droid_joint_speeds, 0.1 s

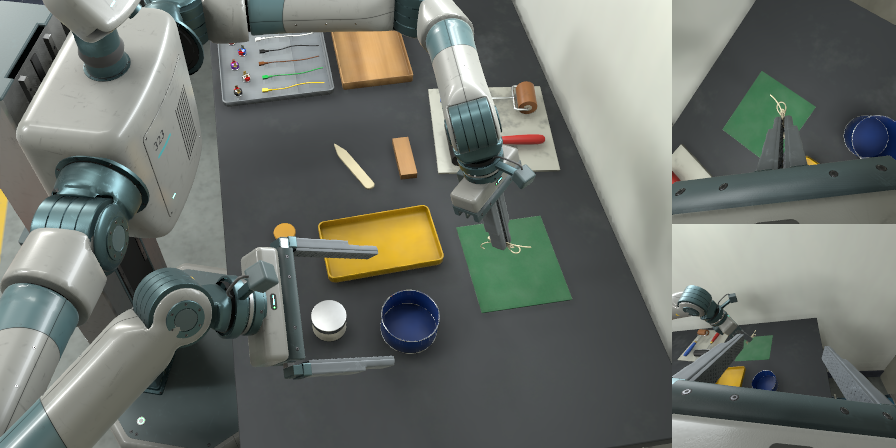R joints 6 97 27 142 -93 52 57, 498 -309 379, 78 40 -49, 28 -91 -29, 128. L joints 89 17 -82 94 -107 87 47, 682 -15 134, 32 -11 -94, -48 -88 -6, 4. Torso joints 684. Camera 541 -743 1191, -11 56 -82, 99 17 -2

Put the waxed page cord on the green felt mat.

[0.01, -0.02, 0.00, 0.00, 0.01, 0.01, -0.01, 0.00, -0.36, 0.18, -0.13, 0.21, -0.79, -0.38, 0.62, 1.00, 0.000]
